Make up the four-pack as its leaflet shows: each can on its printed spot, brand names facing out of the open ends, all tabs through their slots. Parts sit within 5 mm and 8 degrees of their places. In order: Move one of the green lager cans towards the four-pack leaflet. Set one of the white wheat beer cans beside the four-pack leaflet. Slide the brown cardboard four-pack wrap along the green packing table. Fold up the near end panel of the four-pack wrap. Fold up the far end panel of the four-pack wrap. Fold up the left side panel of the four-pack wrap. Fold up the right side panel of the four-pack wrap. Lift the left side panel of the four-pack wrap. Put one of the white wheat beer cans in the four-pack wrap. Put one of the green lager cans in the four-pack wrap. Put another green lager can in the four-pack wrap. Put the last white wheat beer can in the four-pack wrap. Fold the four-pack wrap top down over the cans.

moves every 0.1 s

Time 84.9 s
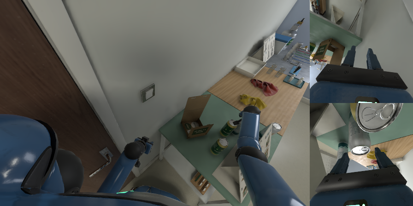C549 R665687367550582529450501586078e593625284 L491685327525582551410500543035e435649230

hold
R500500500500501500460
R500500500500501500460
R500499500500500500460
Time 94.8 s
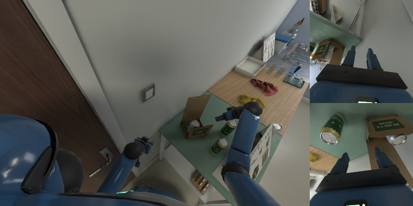C549 R615671362490592537404501473078e581640272 L491685327525582551410500543035e435649230

R551500501492498498500
R550501501493498497500
R546504501493498498500
R534509501495499499500
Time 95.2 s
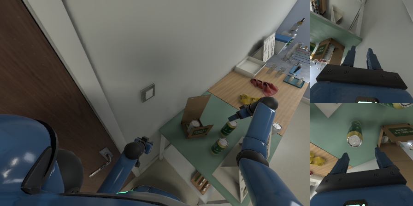C549 R634672362491596528405500470078e594627281 L491685327525582551410500543035e435649230

R520512501497499498500
R509509501
hold
hold
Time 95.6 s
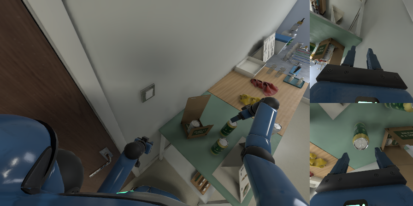C549 R640675363492597525405501469078e597623284 L491685327525582551410500543035e435649230

hold
hold
hold
hold
R499509502500496501500
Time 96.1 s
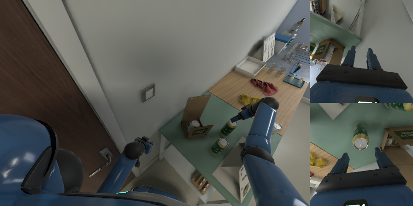C549 R640675363493597525405501469078e597623283 L491685327525582551410500543035e435649230

R499518503500493501500
R499521503499494500500
R499520503500496500500
R499516502
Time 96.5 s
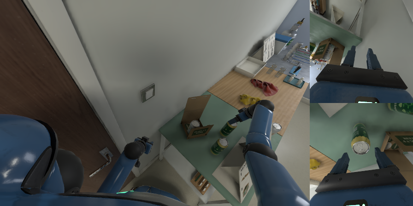C549 R639684364490597524408500461078e599619286 L491685327525582551410500543035e435649230

R500513500500500500500
R500507500
hold
hold
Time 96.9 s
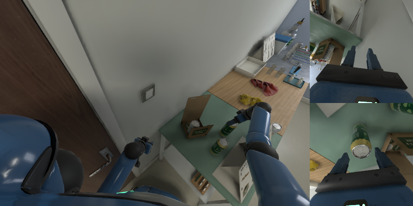C549 R639688364490597524408500461078e599618287 L491685327525582551410500543035e435649230

R499500500500500500460
R500500500500500500460
R500499500500500500460
hold
R500500499500500500460
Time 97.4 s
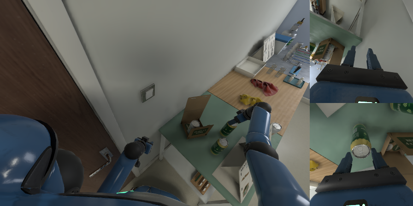C549 R639688364489597524408500461058e599618286 L491685327525582551410500543035e435649230

R500500499500500500460
R500500500500500500490
R500500500500500500490
R500498500500500500490
R499489501500501500500
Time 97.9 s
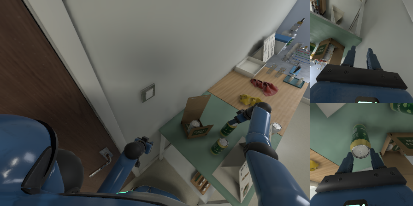C549 R639688364490597524408500461051e599619286 L491685327525582551410500543035e435649230

R497479502500504500500
R492474504500510500500
R486475505500515500500
R483480507501518500500
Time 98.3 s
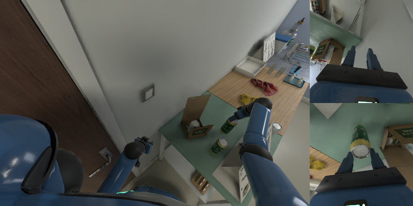C549 R635678366493597524403499475051e595622285 L491685327525582551410500543035e434649230

R483487507501520500500
R483491508500520500500
R484492508500520500500
R484492507500520500500
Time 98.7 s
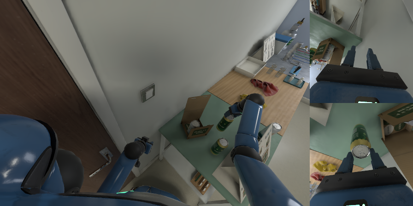C549 R628674369501597526400500506051e588626285 L491685327525582551410500543035e435649230

R482492506500520500500
R479492506501519500500
R477493504501518500500
R476497501500513500500
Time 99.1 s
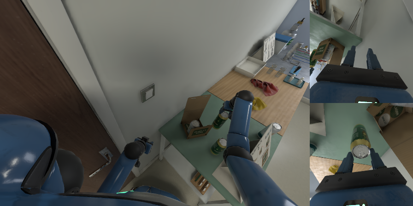C549 R620672372509597525406500535051e582629286 L491685327525582551410500543035e435649230

R478501498500507500500
R487501498
hold
hold
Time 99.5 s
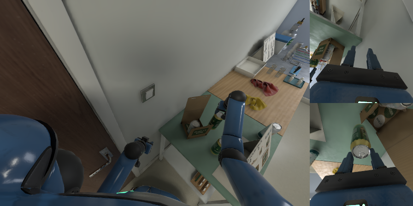C549 R614673372510597524409500541051e579631284 L491685327525582551410500543035e435649230

hold
hold
R492497497
R484497495
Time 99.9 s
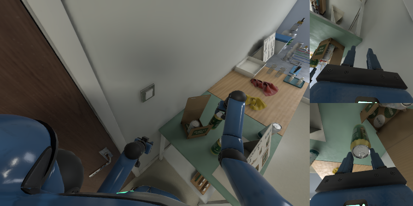C549 R613673372510597524409500541051e578632284 L491685327525582551410500543035e434649229

R477498493
R472498493
R470498493
R470498493
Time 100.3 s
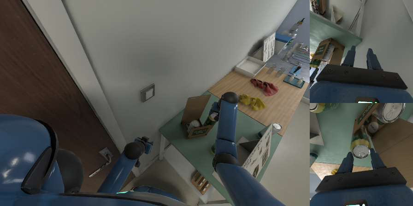C549 R601673369511597524409500541051e572636281 L491685327525582551410500543035e435649230

R475499495
R481500496
R486501496
R490503497
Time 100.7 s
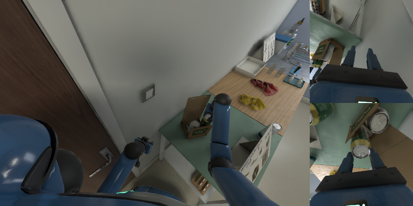C549 R592674367510597524409500541051e568639278 L491685327525582551410500543035e435649229

R494506498
R497510498
R499513499
R500515499
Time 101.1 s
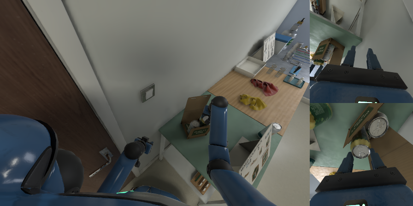C549 R590679367510596524409500541051e567640276 L491685327525582551410500543035e435649230

R501516498
R501515498
R500511499
R500506499
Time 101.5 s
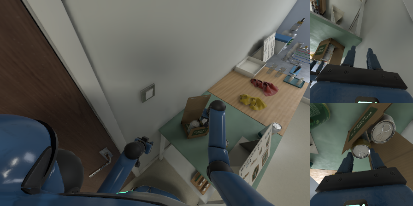C549 R591686366510597524409500541051e567641275 L491685327525582551410500543035e435649229

R500502499
hold
R499498499
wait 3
R500500500500500500510
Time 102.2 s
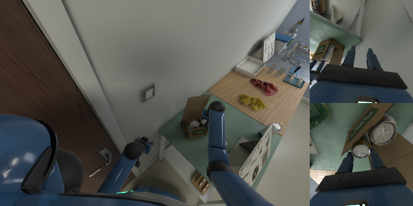C549 R591687366511596524409500541051e567641275 L491685327525582551410500543035e435649230

R500500500500500500508
hold
hold
R500500499
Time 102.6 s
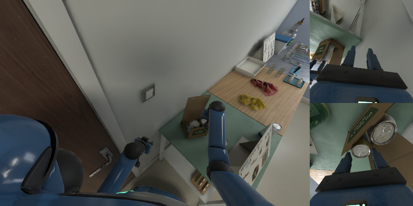C549 R591687367511596524409500541061e567641275 L491685327525582551410500543035e435649230

hold
R500496499
R500490499
R499485499
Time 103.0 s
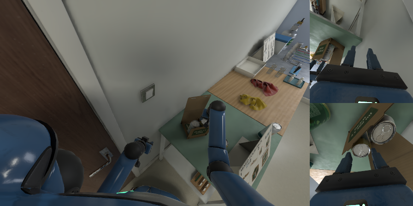C549 R591685366511596524409500541059e567641275 L491685327525582551410500543035e435649230

R499480498
R499478498
R499480498
R499486498
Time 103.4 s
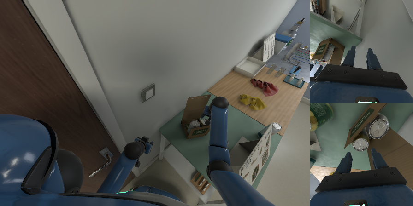C549 R591676365511596524409500541059e567641276 L491685327525582551410500543035e435649230

hold
hold
hold
R503496495500507499519
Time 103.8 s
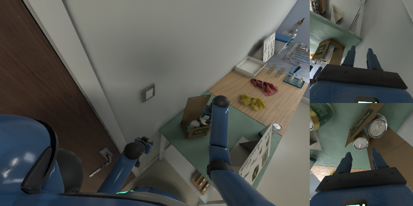C549 R590675365511597524409500541059e567640276 L491685327525582551410500543035e435649230

R506493489500514497500
R508495485500519495500
R510498483500523493500
R511499483501524492500
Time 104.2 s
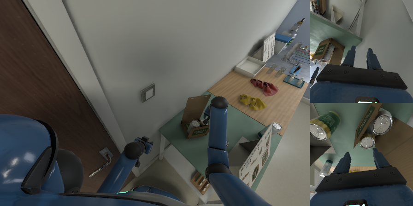C549 R594673359524595519424506565074e565642273 L491685327525582551410500543035e435649230

R511501483502524492500
R512502482503524492500
R513502481503524491500
R513503480502523490500
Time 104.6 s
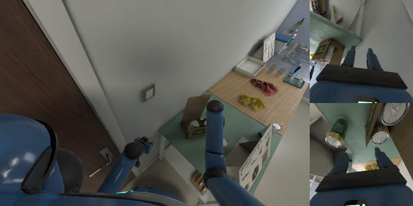C549 R599673352539591512450510586078e563645269 L491685327525582551410500543035e435649230

R513503479502523490500
R512502479503523490500
R511500479503523490500
R509499480503523491500
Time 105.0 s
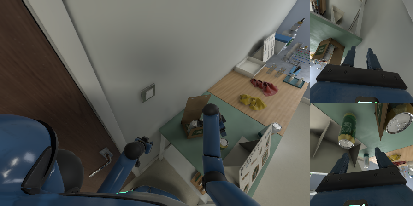C549 R604674343555584499485511598078e561646267 L491685327525582551410500543035e435649230

R508498480503523491500
R507497480503523490500
R507498480504521490500
R506502481503516491500
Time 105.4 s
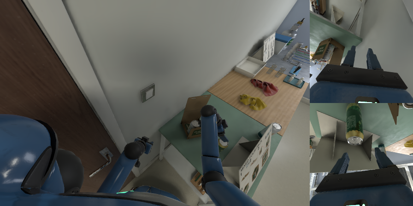C549 R608674333564574480525504597078e561646266 L491685327525582551410500543035e435649230

R505505483502511494500
R502504490501506497500
hold
hold
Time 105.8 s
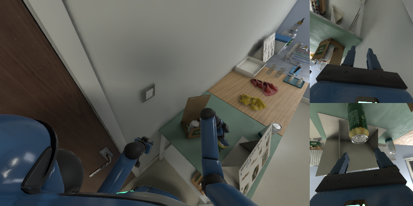C549 R609675328566571475536500593078e561647265 L491685327525582551410500543035e435649230

hold
R503509499500499500500
R505517497500498500500
R506519496
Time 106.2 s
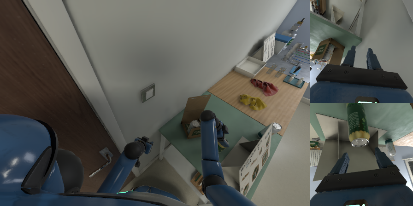C549 R611680327566571476534500594078e561648263 L491685327525582551410500543035e435649230

R506517497
R504515498
R502511500
R501506500
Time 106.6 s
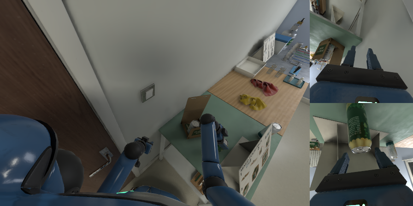C549 R612686327566571476534500594078e561648262 L491685327525582551410500543035e435649230

hold
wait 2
R500500500500500500460
R500500500500500500460
R500500500500500500460
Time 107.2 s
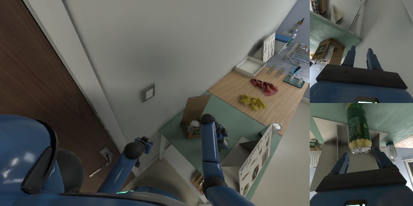C549 R613686327566571476534500594070e561648262 L491685327525582551410500543035e435649230

hold
R500500500500500500460
R500500499500500500460
R500500499500500500490
R500500500500500500490
R503496503500497500490
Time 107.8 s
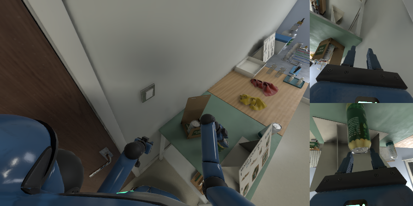C549 R613686327566571476534500594051e561648262 L491685327525582551410500543035e435649230

R507491509500493500500
R510487515500489499500
R508486518500484499500
R506488518500481500500
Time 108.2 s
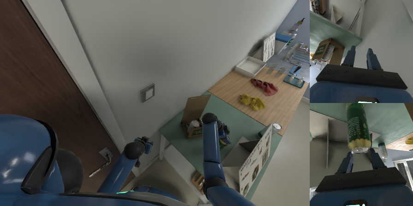C549 R616682332570571487517500598051e561649261 L491685327525582551410500543035e434649229

R504491517500480500500
R503493516500480500500
R502494515500480499500
R502495515500481499500
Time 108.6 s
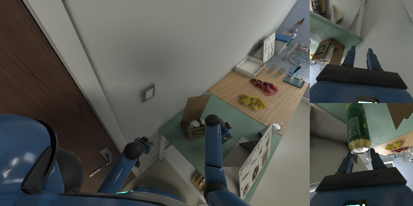C549 R618680339570571507490500600051e562650257 L491685327525582551410500543035e435649230

R501496515500481500500
R500495517500480500500
R500495516500480500500
R500495516500481500500
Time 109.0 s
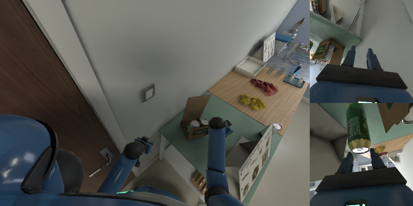C549 R619679347564571530457500590051e562651253 L491685327525582551410500543035e435649230

R499495516500481499500
R499495517500481499500
R498495518500481500500
R498495518500480500500
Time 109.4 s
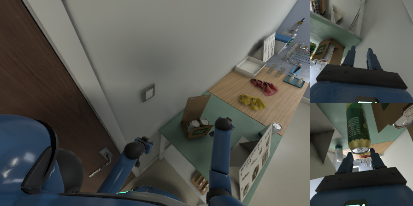C549 R618677356552571547433500574051e564651253 L491685327525582551410500543035e435649230

R497495519500480500500
R497494520500481500500
R497493521500481500500
R497493521500480499500
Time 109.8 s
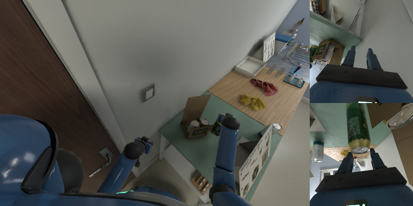C549 R617676365535571561413500550051e567650256 L491685327525582551410500543035e435649230

R497493521501480499500
R497493522501481500500
R497492521500481500500
R496492521499480500500
